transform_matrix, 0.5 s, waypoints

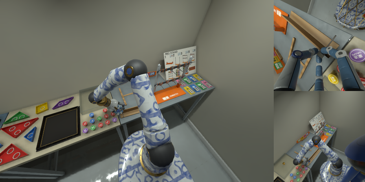R 437 76 69, -2 -56 -83, 6 83 -56, 10, tips 0 -12 145, 13 6 145, -12 6 146. Base. Head -22 48. Camera 13 122 739, 62 -25 -74, -38 -93 0
matrix: -0.998 0.064 -0.015 0.437 0.062 0.828 -0.557 0.076 -0.023 -0.557 -0.830 0.069; gripper: 0.010; thumb: 0.000 -0.012 0.145; index: 0.013 0.006 0.145; middle: -0.012 0.006 0.146
base: 0.000 0.000 0.000
head: -0.385 0.839

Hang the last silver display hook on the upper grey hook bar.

matrix: -0.998 0.064 -0.017 0.437 0.062 0.828 -0.558 0.075 -0.022 -0.557 -0.830 0.090; gripper: 0.000; thumb: 0.000 -0.009 0.144; index: 0.005 0.004 0.142; middle: -0.004 0.004 0.142
